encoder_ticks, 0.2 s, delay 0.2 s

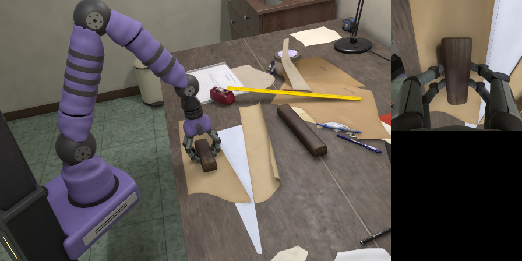R joints 17 20 -17 129 5 29 4, 372 -213 26, 1 -8 -100, 76 -65 6, 41, tips 18 -28 146, 18 29 146, -18 29 146, -18 -28 146. Torso joints 411. Camera -412 -919 822, 61 57 -55, 59 -79 -15
2246,2275,1858,3515,2100,2375,2089,41,18,-28,146,18,29,146,-18,29,146,-18,-28,146,411

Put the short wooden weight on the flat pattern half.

2236,2247,1847,3508,2086,2409,2100,47,18,-31,146,18,33,146,-18,32,146,-18,-31,146,411
